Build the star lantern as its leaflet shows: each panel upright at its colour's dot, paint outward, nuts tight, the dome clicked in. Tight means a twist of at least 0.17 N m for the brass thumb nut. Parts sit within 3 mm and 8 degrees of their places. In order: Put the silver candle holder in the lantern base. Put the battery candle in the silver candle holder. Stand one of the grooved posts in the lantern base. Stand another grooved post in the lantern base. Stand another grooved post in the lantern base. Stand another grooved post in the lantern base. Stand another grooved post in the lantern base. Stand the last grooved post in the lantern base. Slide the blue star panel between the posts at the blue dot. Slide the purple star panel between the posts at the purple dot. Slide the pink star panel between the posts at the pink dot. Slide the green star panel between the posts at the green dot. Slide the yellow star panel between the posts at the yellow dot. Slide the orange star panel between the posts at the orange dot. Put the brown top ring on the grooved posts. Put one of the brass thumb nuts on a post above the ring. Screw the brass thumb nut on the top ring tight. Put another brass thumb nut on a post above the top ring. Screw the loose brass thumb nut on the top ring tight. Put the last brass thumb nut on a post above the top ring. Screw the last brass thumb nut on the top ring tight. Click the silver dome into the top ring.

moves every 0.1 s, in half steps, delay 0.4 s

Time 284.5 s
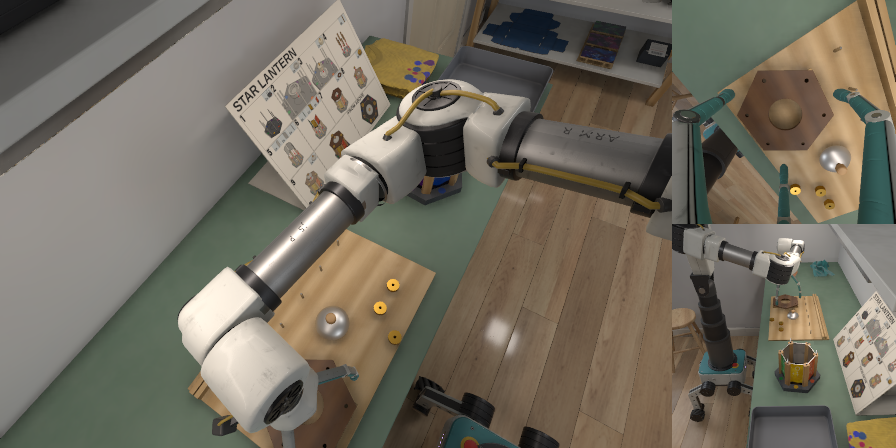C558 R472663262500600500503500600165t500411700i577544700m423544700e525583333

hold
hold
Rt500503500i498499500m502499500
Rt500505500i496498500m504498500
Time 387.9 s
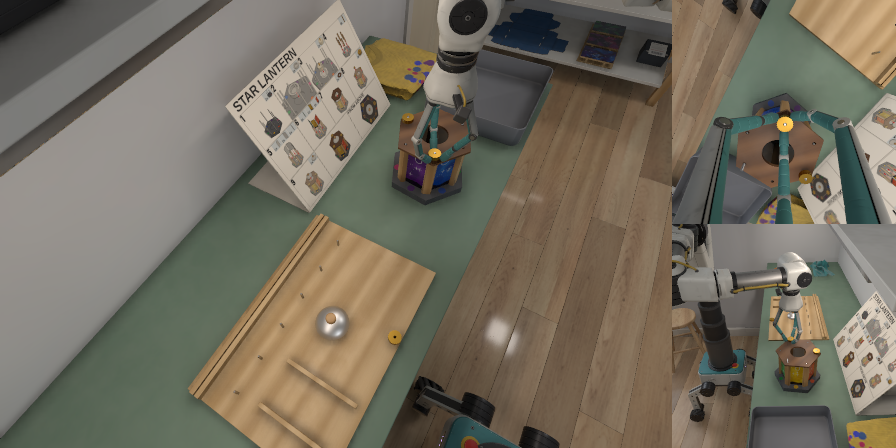C558 R537638374500600500414500551022t500485700i516509701m484509700e624560362

R500496498500658500500t500509497i484497495m511493496e500492502
R500496498500658500500t500510497i483496494m513493495
R500496498500658500500i482495494m513492495
R502498498500660500500
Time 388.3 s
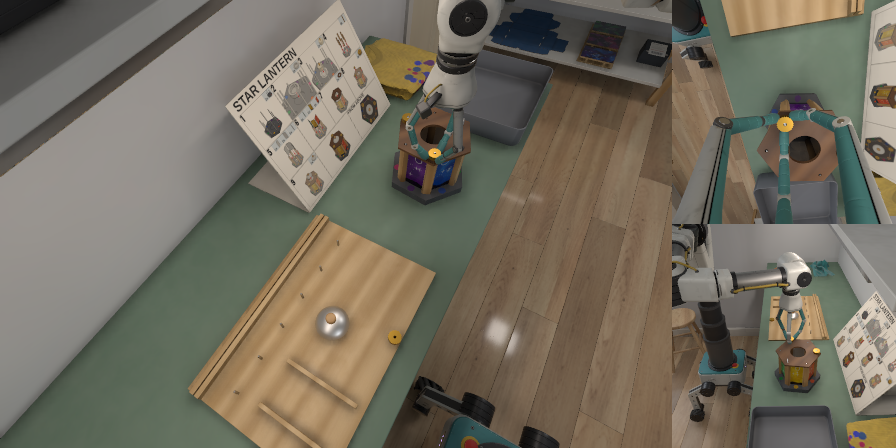C558 R536638373500600500476500597020t500486699i516506700m485508699e624560362

R502496498500660500500
R502496498500658498500
R502496498500658498500
R502496498500658498500
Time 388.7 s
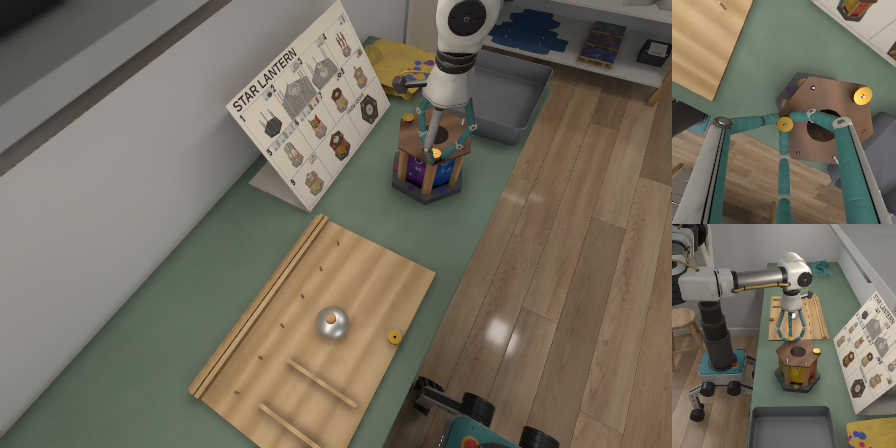C558 R536638373500600500560500580019t500485699i515507700m486508699e624559362

R502496496500658500500
R502498496500658500500
R502498496500658500500m514494495
R502496496500658498500
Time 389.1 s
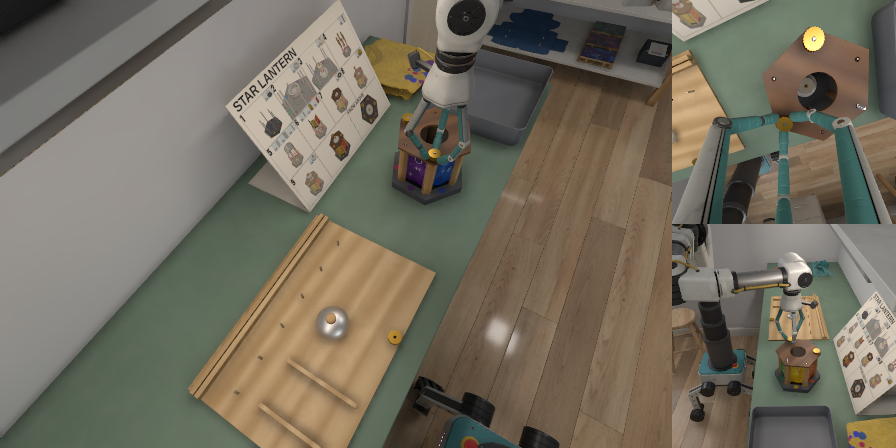C558 R536638374500600500600500504019t500485699i515507700m485508699e624560363

R502496496500658498500
R502496496500658498500
R502496496500658500500
R503496494500658500500e504494500
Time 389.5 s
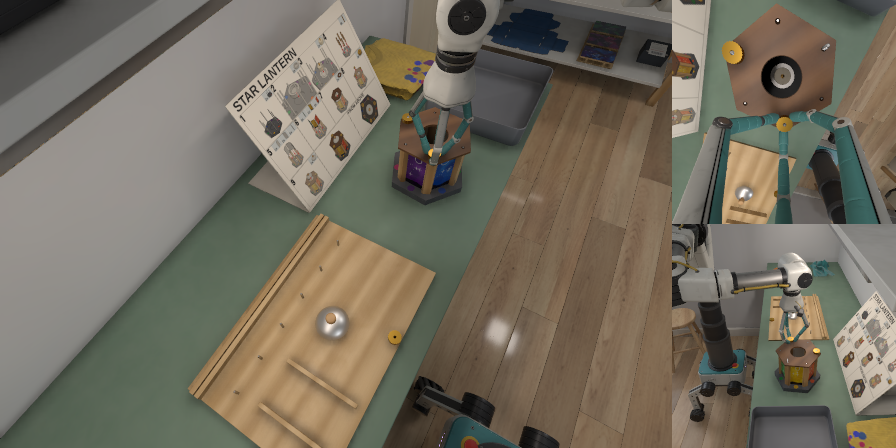C558 R536638374500600500566500425019t500485699i515508700m485508699e624560362

R503498494500658500500
R501496494500658500500
R500498496500658500500
R500496496500650500500i484496495m515493495
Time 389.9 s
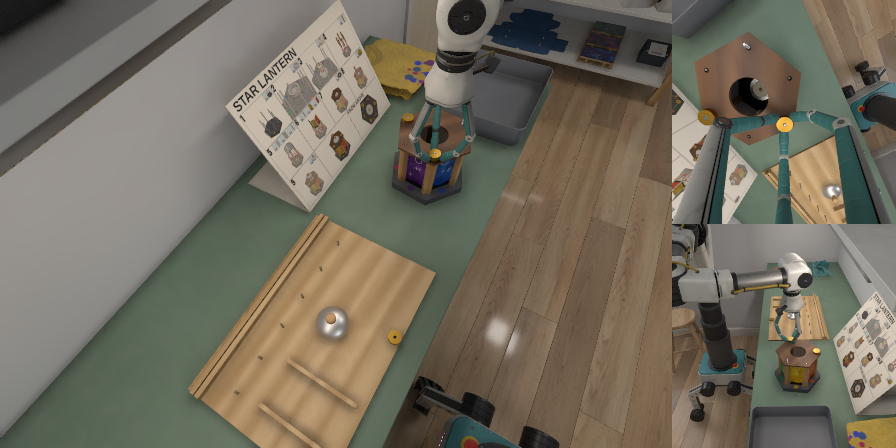C558 R536638374500600500483500401019t500486699i515508700m485508699e624560362

R500496496500610500500
R500496496500562500500
hold
Rt500508497i485496495m512494495
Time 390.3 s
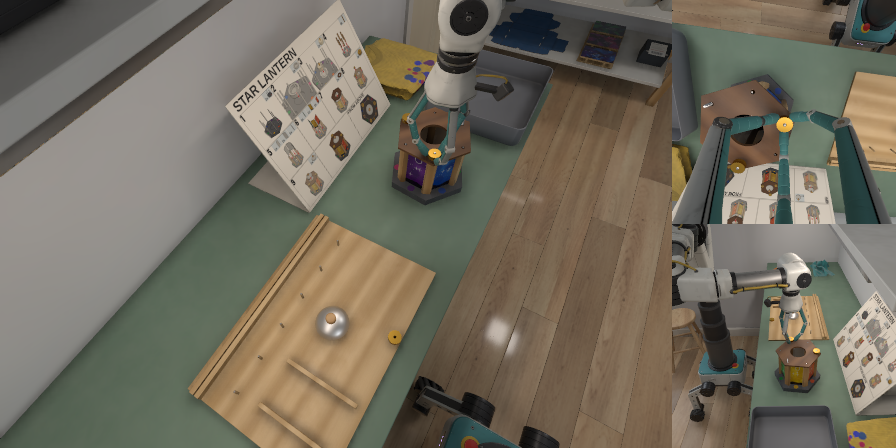C558 R537638374500600500413500451019t500486699i515508700m485509699e625560362

Rt500506498i488497496m510495496
Rm511495496
Rt500503499i494498498m506497498
R500496498500496500500t500501500i499500500m500500501
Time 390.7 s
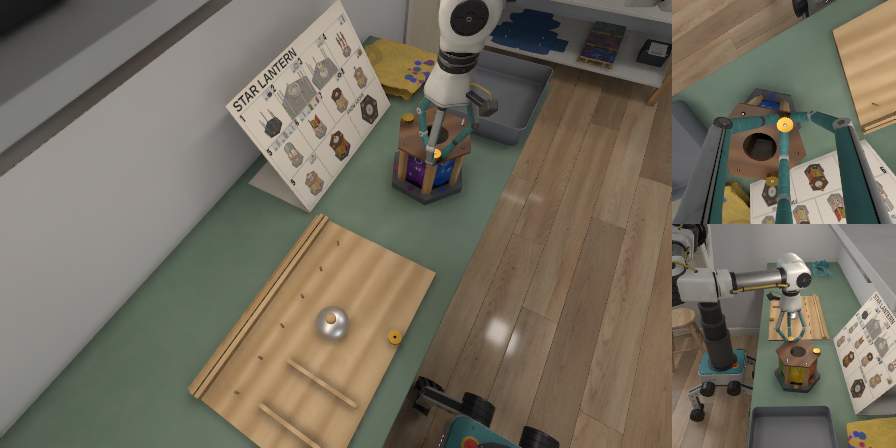C558 R537638374500600500400500496019t500486699i515508700m485509699e625560362

R500496498500492500500t500499500i501500500m499500500
R500498498500488500500t500499500i501501500m499501500
R498498498500462500500t500498500i501501500m499501500
R498498498500418500500t500497500i502502500m498502500
R500498498502378500500t500495500i503502500m497502500
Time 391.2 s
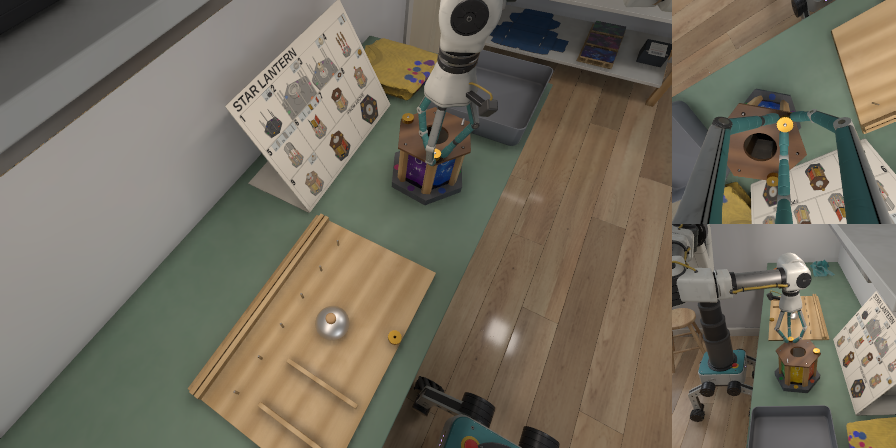C558 R537638374500600500400500496022t500485699i516509700m484509700e625560362

R500498496502354500500t500496500m498501500
R500498496500346500500t500497500
R500496496500344500500
R498496498500342500500e500494502
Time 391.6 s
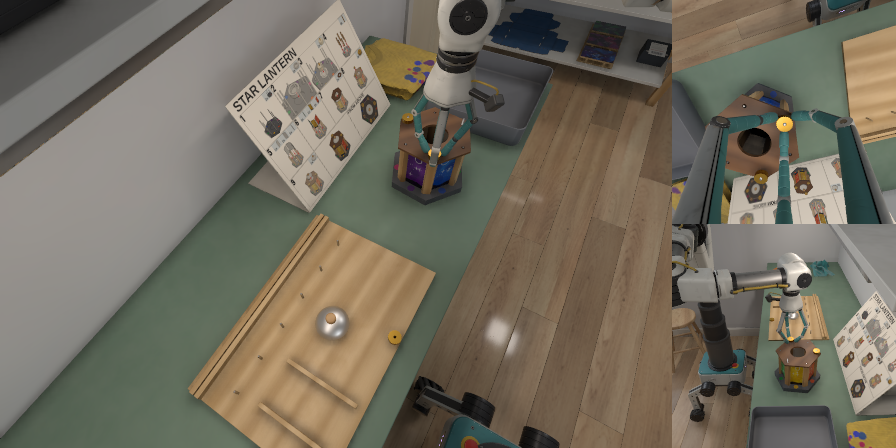C558 R536638374500600500405500469027t500482699i518510700m482511700e625560362

R500496498500342500500
R500496498500342500500
R500498496500342500500
R498498496500342502500
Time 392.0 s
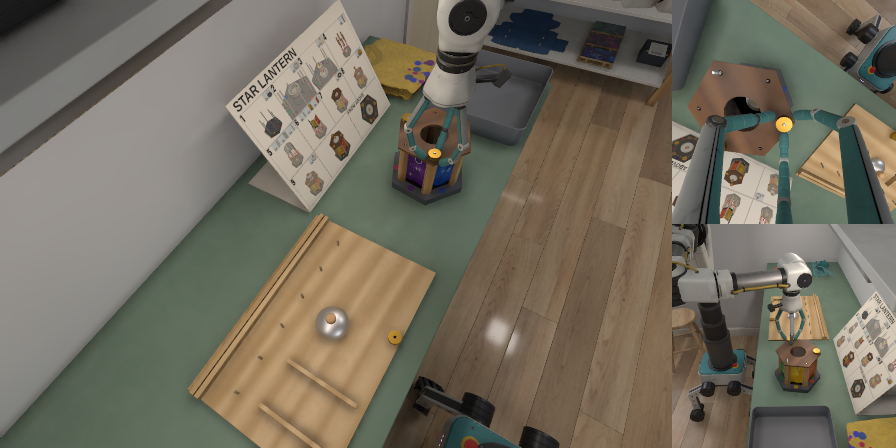C558 R536638374500600500461500408032t500478699i520511700m481511700e624560362

R498498496500342502500
R500496496500344502500
R500498496500344500500
R503498494500344500500
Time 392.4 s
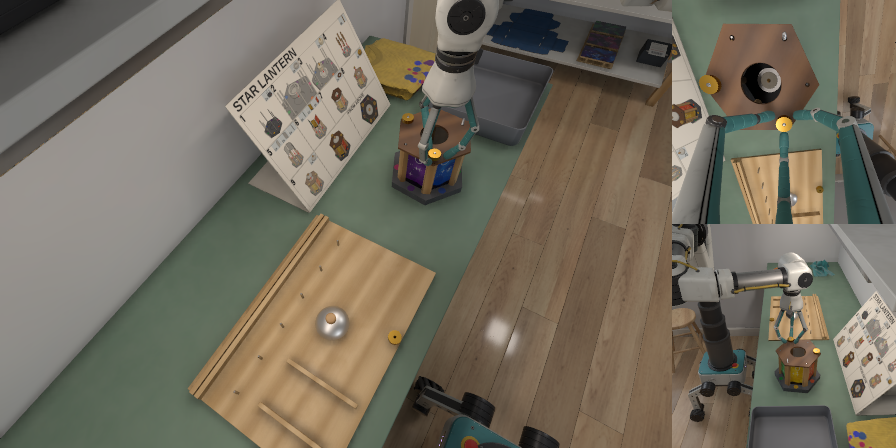C558 R536638374500600500547499412032t500478699i520511700m481511700e624560363

R501498494500342502500
R500498496500342502500
R502498496500342502500
R502498496500342500500
